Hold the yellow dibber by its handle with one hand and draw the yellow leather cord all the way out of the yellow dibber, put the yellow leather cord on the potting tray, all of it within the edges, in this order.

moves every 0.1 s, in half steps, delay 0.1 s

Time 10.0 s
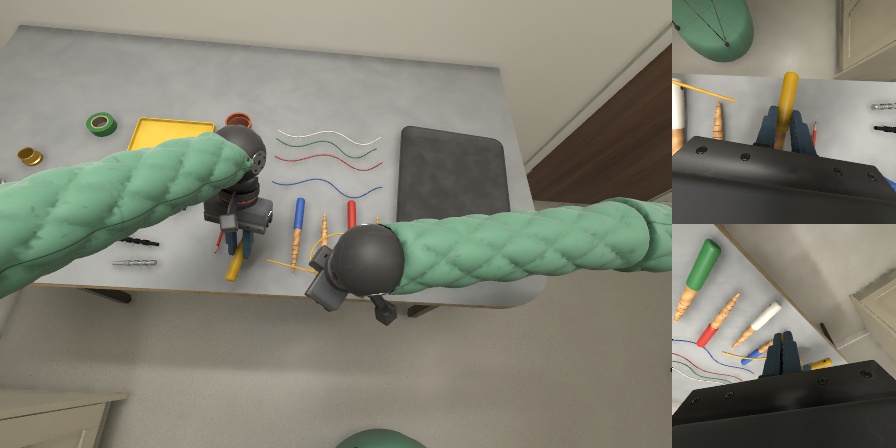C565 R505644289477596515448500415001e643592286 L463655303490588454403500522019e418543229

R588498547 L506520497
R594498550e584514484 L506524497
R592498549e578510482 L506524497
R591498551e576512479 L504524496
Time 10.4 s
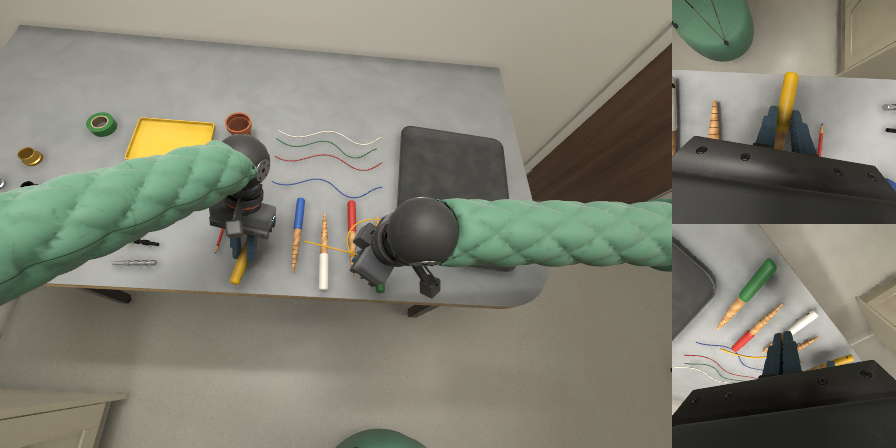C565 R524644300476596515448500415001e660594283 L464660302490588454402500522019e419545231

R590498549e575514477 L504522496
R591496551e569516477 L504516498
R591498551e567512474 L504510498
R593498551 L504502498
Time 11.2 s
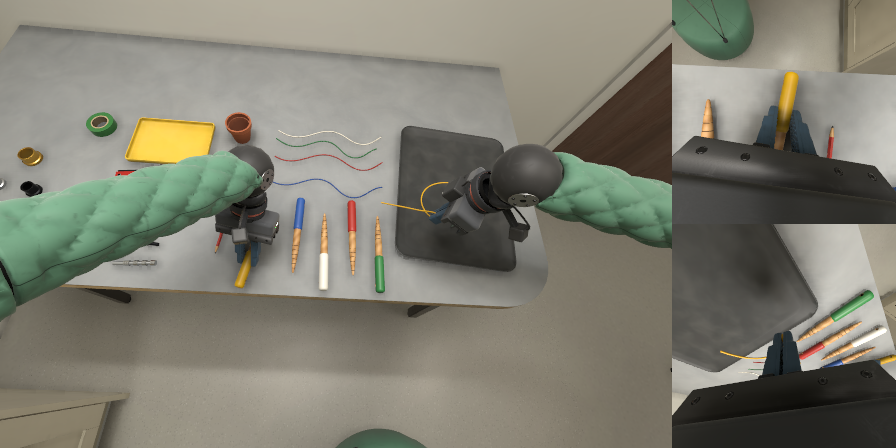C565 R564644323476596514448500415001e693597270 L465666302490588454403500522019e419548233

R590506549e541514476
R584520547e536520477
R574536542
R559550532
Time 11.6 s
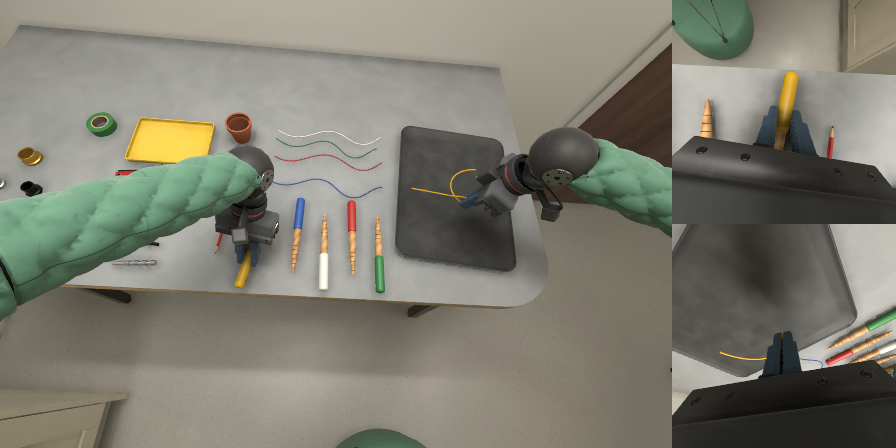C565 R582648334476596514448500415001e704599264 L465666302490588454402500522019e419548233

R542560522
R529560513
R517552508e496526502
R508538503
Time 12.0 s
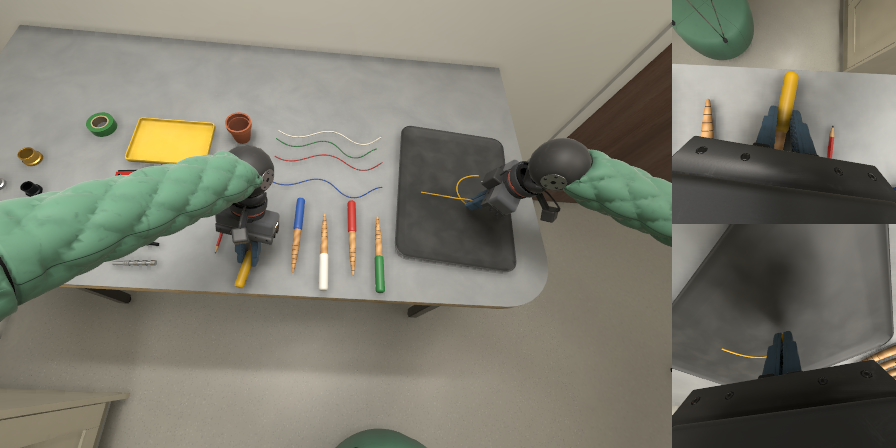C565 R591661338476596514448500415001e709605260 L465666302490588454403500522019e419548233

R502522498
hold
R500500498
hold
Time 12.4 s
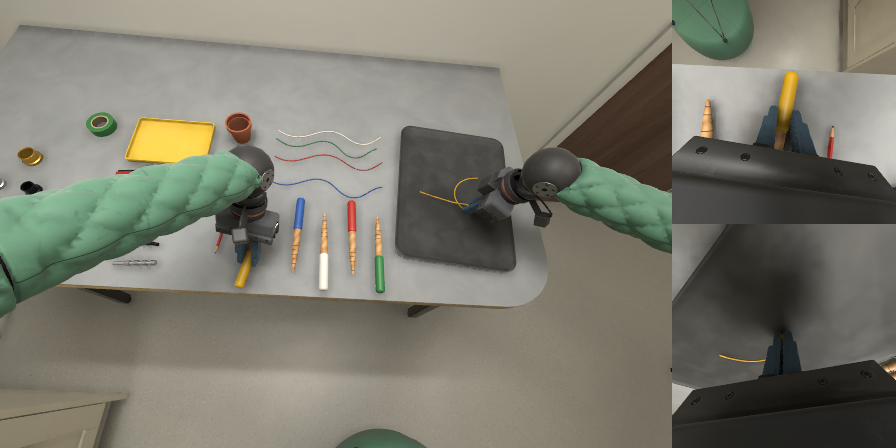C565 R591666339477596514448500415001e709608260 L465666302490588454403500522019e419547234

hold
R500496498500500500535 L502496498502500500523
hold
L500496498
hold
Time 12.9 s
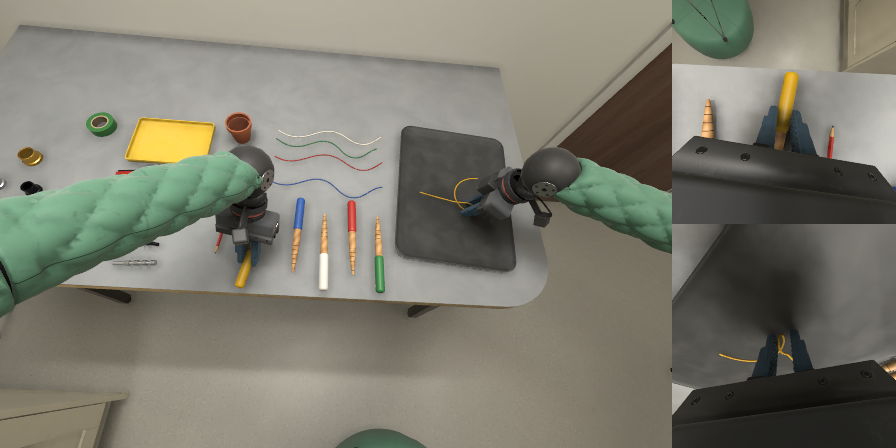C565 R591666339477596514448500415030e709608260 L465666302490589455403500522027e419547233

R502494498 L500494500
R506480497 L503482506
R509462495 L505466513
R511442491 L506444517
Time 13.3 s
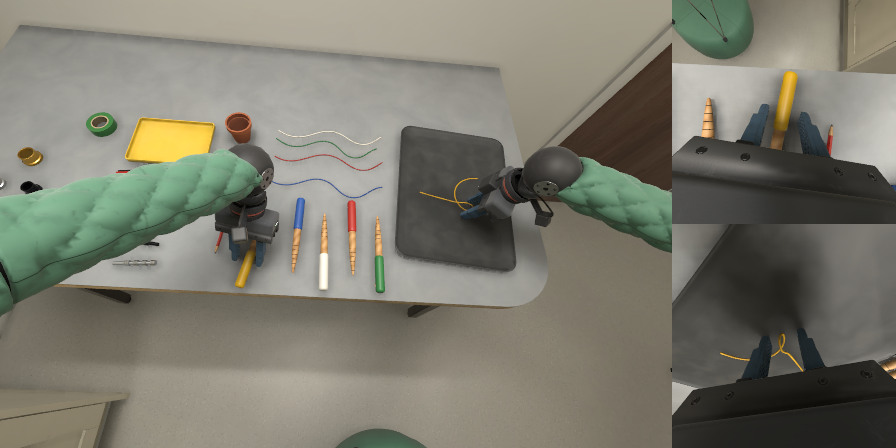C565 R591664339477596514448500415036e710607260 L465665303490589455403500522042e419546233

R513422489 L506424519
R511404493e500464502 L505406515
R507398495e493458505 L503400506e493498491
R502414496e489466507 L502414504e487510493
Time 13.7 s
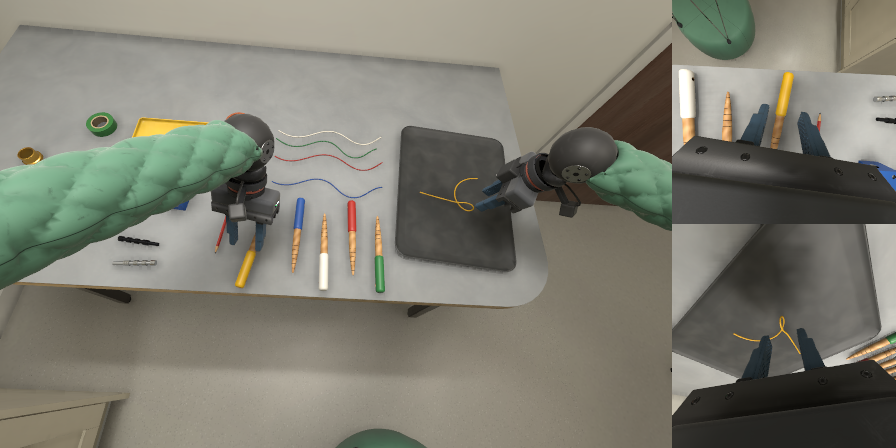C565 R594648337476596515448500415036e712600258 L466650307490589455402500522042e421540231

R500438498 L498440502e500506502
R500466500 L500466500
R502490498
hold
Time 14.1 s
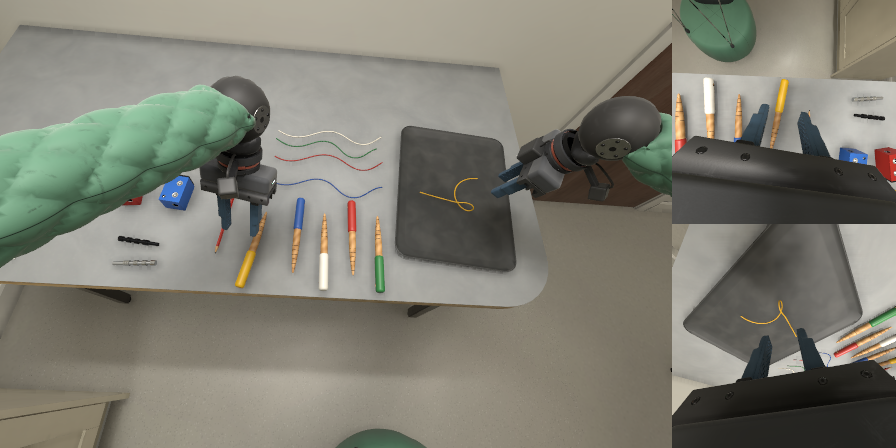C565 R594635337477596514448500415036e711594258 L466636308490589455403500522042e418539227

hold
L500496498
R500496498
R500496498
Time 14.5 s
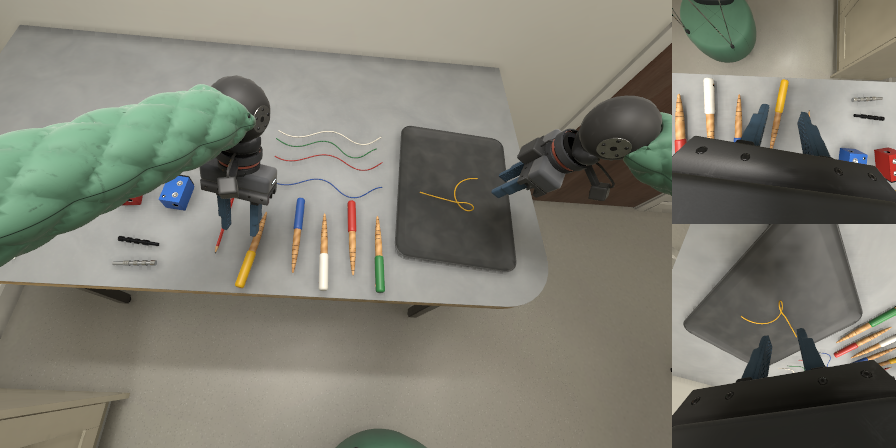C565 R594635337477596514448500415036e711594258 L466636308490589455403500522042e418539227

hold
hold
hold
hold
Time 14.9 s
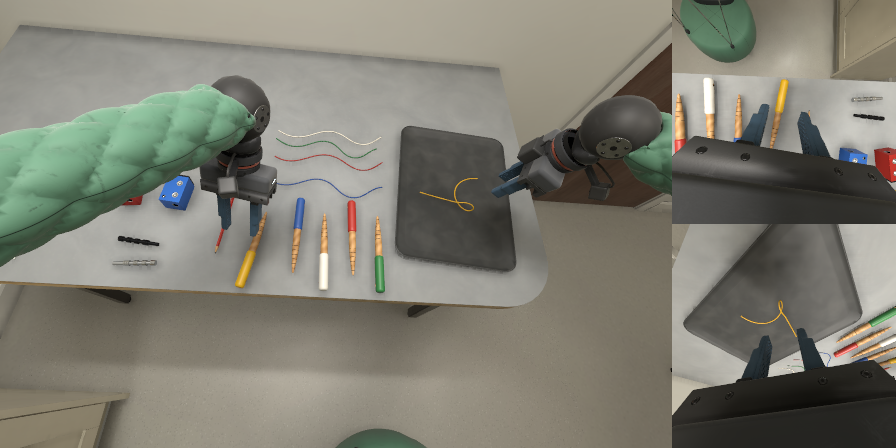C565 R594635337477596514448500415036e711594258 L466636308490589455403500522042e418539227

hold
hold
hold
hold
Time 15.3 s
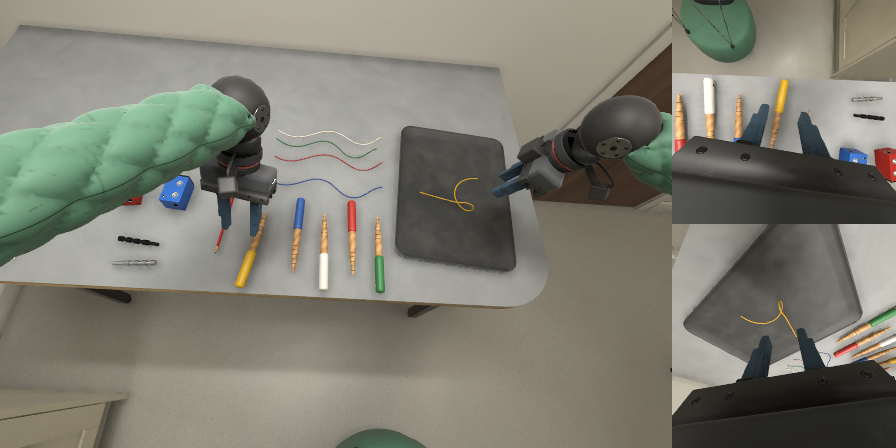C565 R594635337477596514448500415036e711594258 L467636308490589455403500522042e418539227

done
